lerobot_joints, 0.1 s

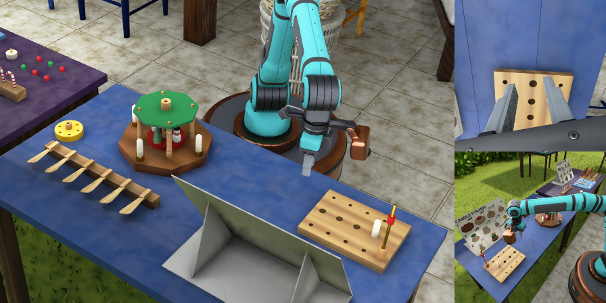R joints -36 19 78 -1 82 -70, 703 458 154, 1 -1 -100, -96 -27 0, 34. Camera 1942 958 1230, -67 -40 -62, -54 84 5
{"j1.pos": -35.7, "j2.pos": 19.0, "j3.pos": 78.4, "j4.pos": -0.7, "j5.pos": 82.5, "j6.pos": -69.8, "grip.pos": 31}

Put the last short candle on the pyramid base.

{"j1.pos": -40.3, "j2.pos": 24.0, "j3.pos": 70.9, "j4.pos": -0.2, "j5.pos": 84.4, "j6.pos": -76.7, "grip.pos": 31}
